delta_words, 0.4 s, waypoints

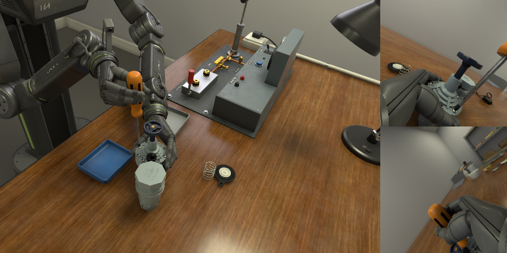R -55 326 445, 94 9 -33, -33 -1 -94, 9, tips 14 28 103, 20 51 105, 7 49 105, -8 37 47, -18 35 42. L -33 496 430, -39 31 -87, -91 1 42, 72, tips 12 1 104, 17 -88 105, 3 -79 107, -11 -78 103, -23 -77 90. Camera 566, 8 67 74, 99 -12 0

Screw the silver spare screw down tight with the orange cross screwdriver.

R right 2 up 4 away 1 tipaway 0 close 2t500499500i500501500m500501500r500500500l500500500 L right 1 down 1 tipleft 1 close 16t504480501i498509502m500514499r500501500
